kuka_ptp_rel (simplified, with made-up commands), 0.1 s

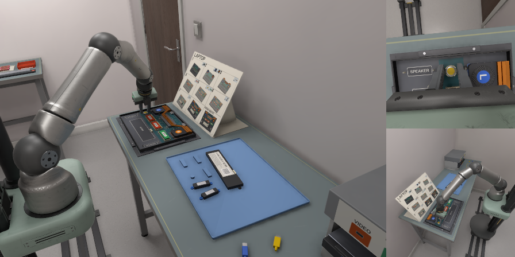R joints -33 50 18 81 4 34 -51, 479 512 31, 0 39 -92, 100 0 0, 26. Torso joints 516. Base. Camera 166 -793 648, 35 80 -49, 90 -43 -5

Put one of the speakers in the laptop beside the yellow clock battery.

PTP_REL {A1 0.23, A2 -0.62, A3 0.12, A4 0.29, A5 0.04, A6 0.34, A7 -0.01}
GRIP(33.2)
